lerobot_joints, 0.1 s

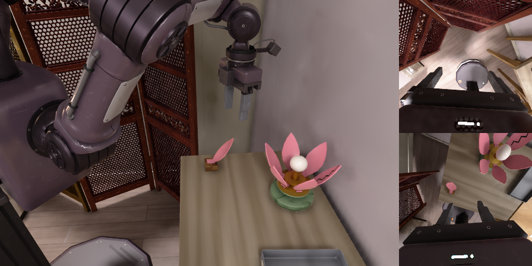R joints -4 143 13 104 -80 54 142, 404 -374 248, -3 2 -100, -44 -90 -1, 57. L joints 149 22 -131 95 -75 52 150, 479 147 237, 0 0 -100, 0 -100 0, 110. Torso joints 545. Base. Camera -110 -655 577, 65 51 -57, 60 -80 -3
{"right_j1.pos": -4.3, "right_j2.pos": 142.5, "right_j3.pos": 13.1, "right_j4.pos": 103.5, "right_j5.pos": -80.3, "right_j6.pos": 53.6, "right_j7.pos": 142.1, "right_grip.pos": 51, "left_j1.pos": 149.5, "left_j2.pos": 21.6, "left_j3.pos": -130.8, "left_j4.pos": 95.2, "left_j5.pos": -74.5, "left_j6.pos": 52.1, "left_j7.pos": 150.4, "left_grip.pos": 100, "t1.pos": 544.7, "forward.pos": 0.0, "left.pos": 0.0, "turn_left.pos": 0.0}

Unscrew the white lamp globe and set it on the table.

{"right_j1.pos": -6.9, "right_j2.pos": 140.2, "right_j3.pos": 8.4, "right_j4.pos": 97.9, "right_j5.pos": -80.0, "right_j6.pos": 50.7, "right_j7.pos": 143.9, "right_grip.pos": 51, "left_j1.pos": 149.5, "left_j2.pos": 21.6, "left_j3.pos": -130.8, "left_j4.pos": 95.2, "left_j5.pos": -74.6, "left_j6.pos": 52.1, "left_j7.pos": 150.4, "left_grip.pos": 100, "t1.pos": 544.6, "forward.pos": -0.2, "left.pos": 0.0, "turn_left.pos": 0.0}
